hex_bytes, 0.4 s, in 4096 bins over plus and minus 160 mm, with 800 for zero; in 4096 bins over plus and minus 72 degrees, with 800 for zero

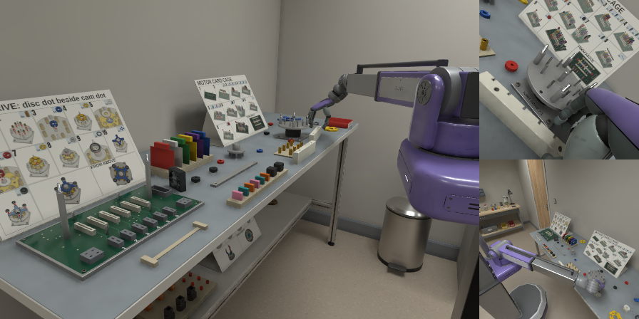R 372 336 1535, 0 100 0, -96 0 28, 42, tips 15 19 122, 21 76 123, 4 76 123, -12 77 120, -28 78 107. Base. Camera 394, 1 32 95, 100 -2 0

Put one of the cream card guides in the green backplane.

7FD8008CD8008027FB8B3800800800800800800800800800800800800800800800800800800
